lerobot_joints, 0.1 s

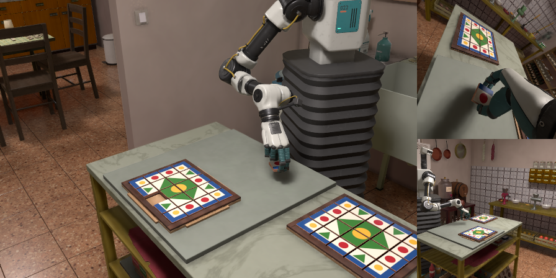R joints -23 36 124 20 -61 23, 347 -336 77, 0 0 -100, 100 0 0, 46, tips 15 16 124, 24 77 125, 7 77 125, -10 41 58, -22 41 53. Torso joints 441. Base. Camera 1455 -749 751, -88 15 -45, 18 98 -3
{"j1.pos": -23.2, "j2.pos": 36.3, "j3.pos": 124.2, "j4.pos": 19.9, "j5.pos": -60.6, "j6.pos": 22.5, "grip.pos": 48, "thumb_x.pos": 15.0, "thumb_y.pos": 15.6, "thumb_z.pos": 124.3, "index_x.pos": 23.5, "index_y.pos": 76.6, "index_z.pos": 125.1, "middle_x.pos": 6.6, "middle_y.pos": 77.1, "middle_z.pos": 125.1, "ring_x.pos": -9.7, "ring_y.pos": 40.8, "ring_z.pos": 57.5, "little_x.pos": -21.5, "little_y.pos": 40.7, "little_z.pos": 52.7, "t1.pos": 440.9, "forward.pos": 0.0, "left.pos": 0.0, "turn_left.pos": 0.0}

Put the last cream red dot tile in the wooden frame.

{"j1.pos": -26.4, "j2.pos": 48.6, "j3.pos": 119.3, "j4.pos": 20.5, "j5.pos": -53.3, "j6.pos": 38.5, "grip.pos": 33, "thumb_x.pos": 15.9, "thumb_y.pos": 26.8, "thumb_z.pos": 123.0, "index_x.pos": 22.9, "index_y.pos": 69.5, "index_z.pos": 124.1, "middle_x.pos": 6.5, "middle_y.pos": 72.1, "middle_z.pos": 124.2, "ring_x.pos": -9.8, "ring_y.pos": 41.0, "ring_z.pos": 57.1, "little_x.pos": -21.5, "little_y.pos": 41.6, "little_z.pos": 50.9, "t1.pos": 440.9, "forward.pos": 0.0, "left.pos": 0.0, "turn_left.pos": 0.0}
